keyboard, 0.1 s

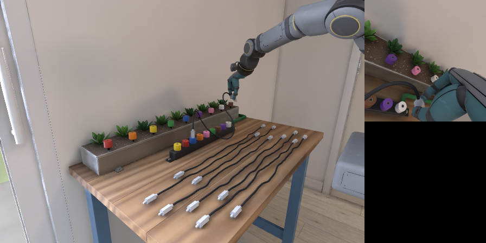R 210 174 899, -1 100 -1, -30 0 96, 3, tips 13 28 104, 13 50 106, 6 38 52. Base. Camera 354, 0 30 95, 100 1 0

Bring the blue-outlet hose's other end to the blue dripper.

> a8 r4 s11 e3 j2 x3
